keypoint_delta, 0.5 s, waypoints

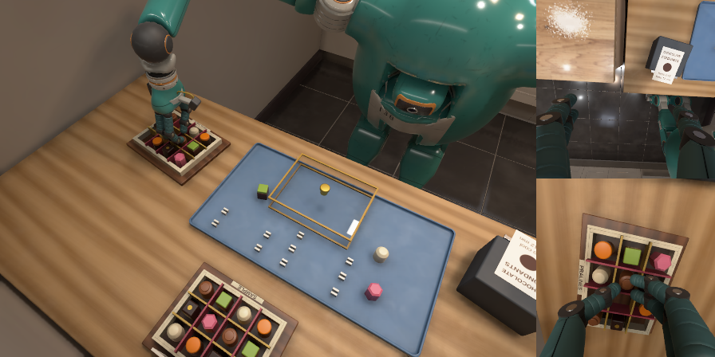R -225 554 563, -1 100 0, -40 -1 -92, 12, tips 0 -15 145, 12 14 147, -12 14 147. L 602 319 189, 0 100 0, -85 0 52, 126, tips 0 75 145, 12 -74 147, -12 -74 147. Base. Camera 614, -1 80 60, 100 1 0

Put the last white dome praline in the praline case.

R620467416497501496506501503t500499500i500500500m500500500 B500500500
